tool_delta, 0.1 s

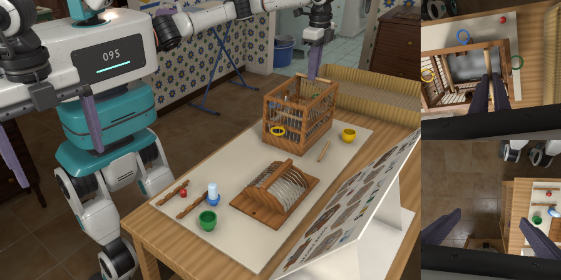R -285 350 481, 0 100 0, 74 0 67, 128. L 324 459 1063, -1 100 0, 65 1 76, 10. Base. Camera 670, -3 55 83, 100 5 0

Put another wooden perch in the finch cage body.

L500499515499500500490 B500500500
